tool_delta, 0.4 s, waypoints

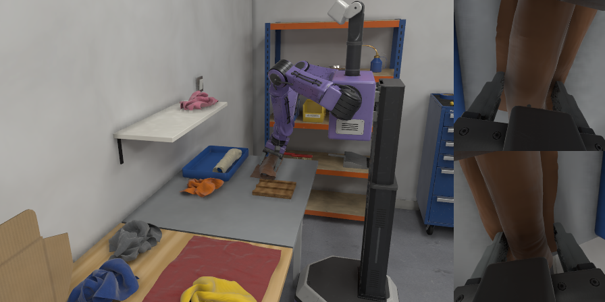R 224 697 1954, -32 94 10, -89 -34 29, 68. L 187 698 1822, -32 94 10, 90 34 -28, 70. Base. Camera 732, -1 32 95, 100 3 0

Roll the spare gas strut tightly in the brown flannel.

R501501500500500500488 L500499500500500500488 B500500500
